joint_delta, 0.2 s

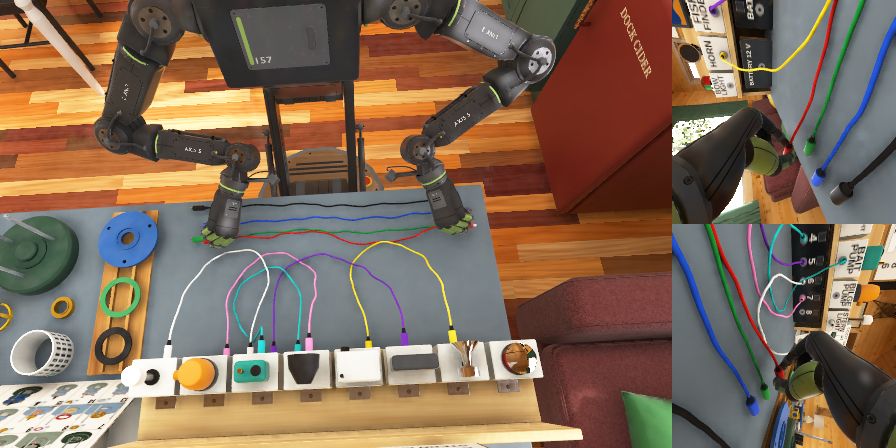R joints 18 40 -73 125 -31 -104 40, 347 -232 39, 20 -71 -68, 97 21 6, 3, tips 15 34 124, 16 59 125, 7 45 64, -10 43 57, -22 41 52. L joints 6 63 -55 127 -19 -86 45, 347 375 42, 12 72 -68, -99 15 -1, 2, tips 14 -34 124, 16 -59 125, 7 -44 67, -10 -41 59, -21 -41 53. Torso joints 454. Base. Camera 706 96 988, -37 -2 -93, 5 100 -4

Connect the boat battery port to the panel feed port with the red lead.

R500506463545474491474497t501504499i500496499m500500500r500500500l500500501 L482562488551510547480498t500495498i501505499m500500500r500500500l500500500 B500500500
